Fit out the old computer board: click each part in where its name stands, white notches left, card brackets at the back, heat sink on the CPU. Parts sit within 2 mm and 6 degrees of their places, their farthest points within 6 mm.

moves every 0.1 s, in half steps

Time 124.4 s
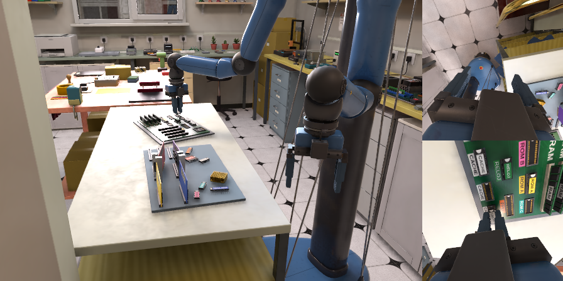C521 R463608623500600500414500449014e535546588 L559590414499600498402500522094e607551476

R500516500
R500512500
hold
R500504500
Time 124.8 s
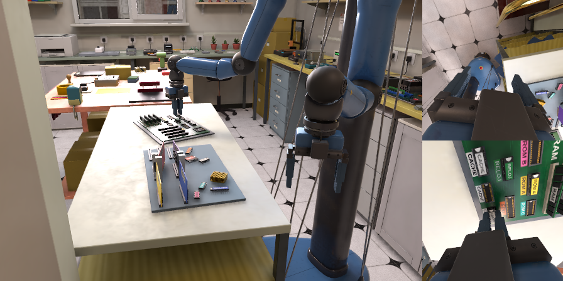C521 R463610623500600500414500449014e535546588 L559590414499600498402500522094e607551476

hold
hold
R500522500
R500538500
R502540501
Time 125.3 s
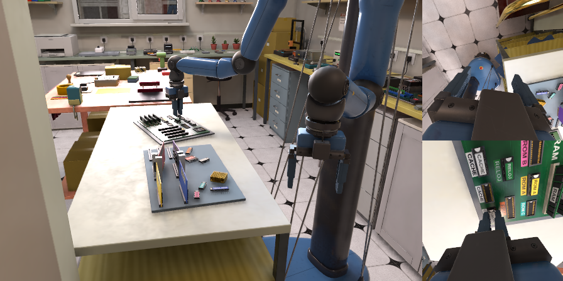C521 R463610623499600500414499449014e534545589 L560590413499600499402499522094e607551476

hold
hold
R502530501
R502522501
